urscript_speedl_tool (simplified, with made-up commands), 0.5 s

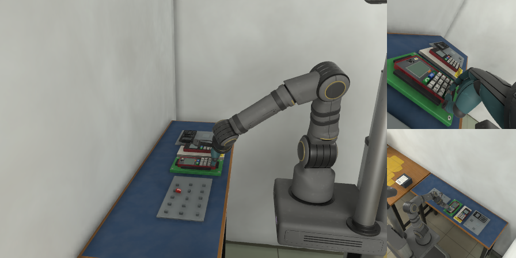R 67 510 1034, -17 97 17, 19 -13 97, 4, tips 14 26 91, 15 48 92, 5 36 58. Base. Camera 538, 0 35 94, 100 0 0

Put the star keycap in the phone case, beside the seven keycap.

speedl(in_tool([0.004, -0.006, 0.003, 0.00, 0.00, 0.00]), a=5)
rq_move(255)
set_thumb([0.000, 0.000, 0.000])
set_index([0.000, 0.000, 0.000])
set_middle([0.000, 0.000, 0.000])
set_base([0.000, 0.000, 0.000])
